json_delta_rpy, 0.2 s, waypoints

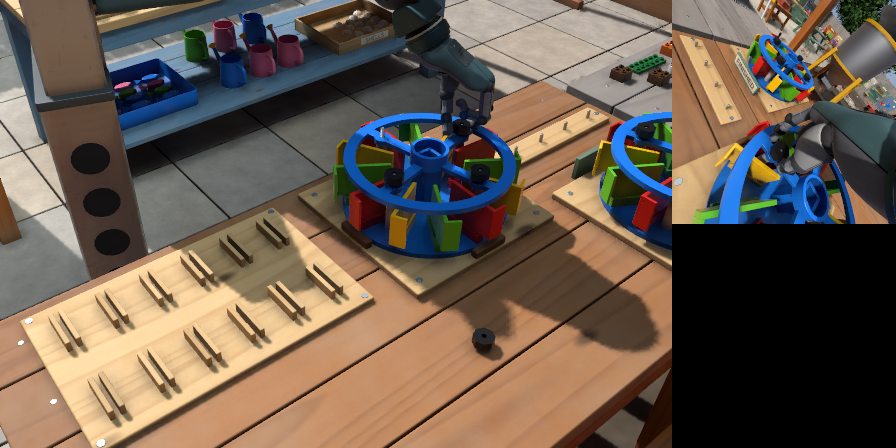R 445 -376 105, 0 0 -100, 69 -72 0, 7, tips -1 31 125, 32 61 125, 6 45 77. Base. Camera -54 -1188 680, 26 72 -64, 94 -34 0

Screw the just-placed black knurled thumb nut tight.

{"arm": {"grip": 0.00, "thumb": {"thumb_x": 10.2, "thumb_y": 13.8, "thumb_z": -1.9}, "index": {"index_x": -7.8, "index_y": -14.1, "index_z": -4.0}, "middle": {"middle_x": 0.0, "middle_y": -0.1, "middle_z": -0.8}}}
